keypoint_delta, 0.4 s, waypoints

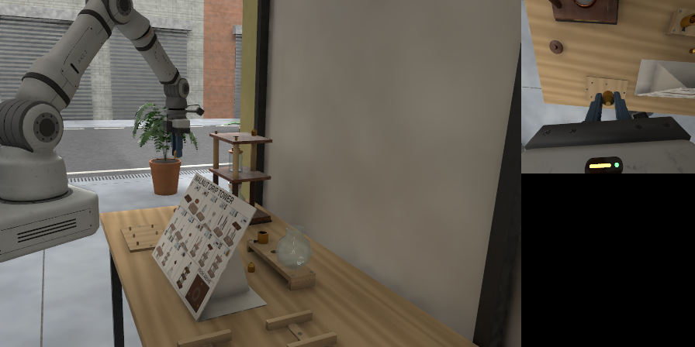R -285 271 1480, 0 100 -1, 60 0 -80, 21. Base. Camera 1293, 1 22 98, 100 -3 0

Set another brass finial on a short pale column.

R514414636503501494496501509 B500500500
